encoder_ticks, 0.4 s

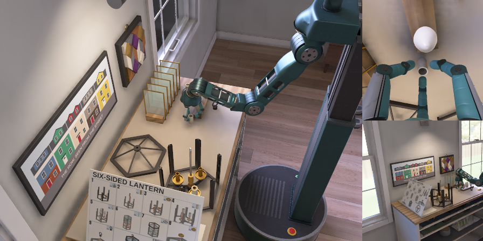R joints -17 24 96 -34 -96 -132, 531 71 881, 0 0 -100, -74 68 0, 37, tips 0 -27 152, 23 13 152, -23 13 152. Torso joints 672. Base. Camera 174 1265 2116, 23 -66 -71, -95 -30 -3
1860,2323,3143,1666,958,550,37,0,-27,152,23,13,152,-23,13,152,672,0,0,2048

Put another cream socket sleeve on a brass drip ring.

1859,2318,3132,1666,972,559,37,0,-27,152,23,13,152,-24,13,152,672,0,0,2048
